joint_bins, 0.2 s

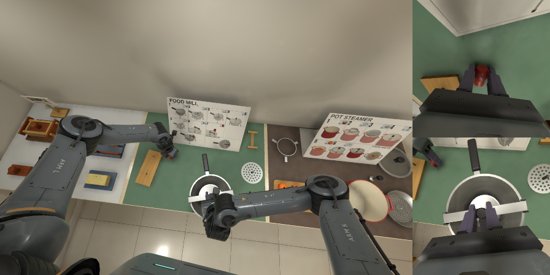R joints 52 17 -115 118 -55 -79 -26, 241 -6 163, 48 18 -86, 34 -94 0, 23. L joints 63 30 -122 71 -42 -8 -66, 422 261 18, -3 1 -100, -35 -94 0, 31. Torso joints 695. Base. Camera 215 11 941, 36 7 -93, 20 -98 0

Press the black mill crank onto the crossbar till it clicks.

122 132 138 131 120 125 125 0 128 128 128 127 128 128 128 57 128 128 128 128
